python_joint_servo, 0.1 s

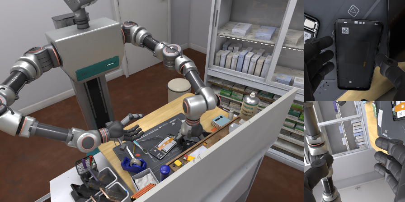R joints 93 45 -128 107 41 32 -143, 571 -47 166, 9 98 -16, -12 -15 -98, 64, tips 0 -43 145, 23 39 147, 0 39 147, -23 39 146. L joints 84 6 -102 28 -82 80 52, 729 115 40, -1 0 -100, 86 50 -1, 64, tips 0 42 145, 23 -40 147, 0 -40 147, -23 -40 147. Torso joints 655. Base. Camera 1155 -382 792, -65 46 -60, 61 79 -6
right.servo_j([1.616, 0.778, -2.240, 1.869, 0.717, 0.553, -2.489])
right.gripper.move(0.064)
right.move_thumb(0.000, -0.043, 0.145)
right.move_index(0.023, 0.039, 0.147)
right.move_middle(0.000, 0.039, 0.147)
right.move_ring(-0.023, 0.039, 0.146)
left.servo_j([1.474, 0.106, -1.774, 0.495, -1.423, 1.391, 0.913])
left.gripper.move(0.064)
left.move_thumb(0.000, 0.042, 0.145)
left.move_index(0.023, -0.040, 0.147)
left.move_middle(0.000, -0.040, 0.147)
left.move_ring(-0.023, -0.040, 0.147)
torso.move(0.655)
base.move(0.000, 0.000, 0.000)

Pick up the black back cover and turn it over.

right.servo_j([1.504, 0.766, -2.152, 1.751, 0.597, 0.730, -2.490])
right.move_thumb(0.000, -0.041, 0.145)
right.move_middle(0.000, 0.040, 0.146)
right.move_ring(-0.023, 0.040, 0.147)
left.servo_j([1.470, 0.105, -1.776, 0.490, -1.424, 1.384, 0.909])
left.gripper.move(0.065)
left.move_index(0.023, -0.041, 0.147)
left.move_middle(0.000, -0.041, 0.147)
left.move_ring(-0.023, -0.041, 0.147)
torso.move(0.656)
